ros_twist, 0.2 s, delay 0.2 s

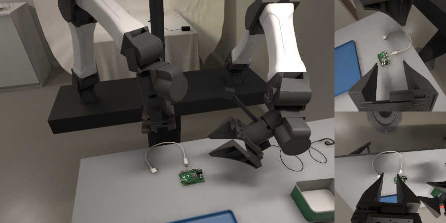R 339 -57 904, 12 12 -98, 14 98 14, 35. L 430 65 900, -15 -67 -72, -94 31 -9, 69. Camera 818 -128 1331, -78 14 -60, 20 98 -2

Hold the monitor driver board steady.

right_twist: {linear: {x: 0.044, y: 0.093, z: -0.059}, angular: {x: -0.13, y: -0.94, z: 0.51}}
right_gripper: {position: 0.035}
left_twist: {linear: {x: 0.019, y: -0.074, z: -0.110}, angular: {x: 0.52, y: 0.06, z: 0.13}}
left_gripper: {position: 0.069}
